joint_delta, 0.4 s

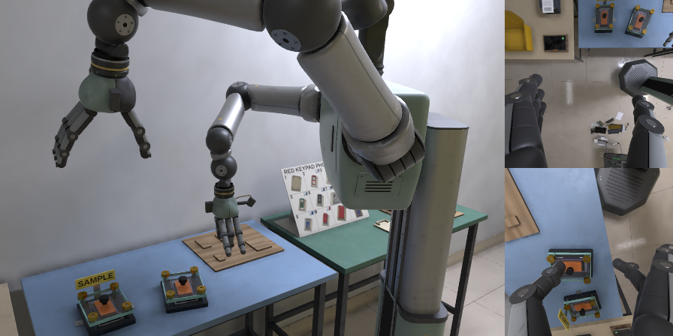R joints 92 41 -112 124 -72 -10 60, 399 -180 994, 0 -1 -100, -37 93 0, 70, tips 0 -44 145, 23 97 134, 0 43 146, -23 103 129. L joints 143 37 -124 86 -79 39 164, 591 258 1387, 20 -17 -97, -87 -49 -9, 126, tips 0 76 145, 23 -74 147, 0 -74 147, -23 -74 147. Torso joints 882. Base. Camera 337 1012 1588, -2 -96 -29, -100 1 1

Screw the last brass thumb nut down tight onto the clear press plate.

done
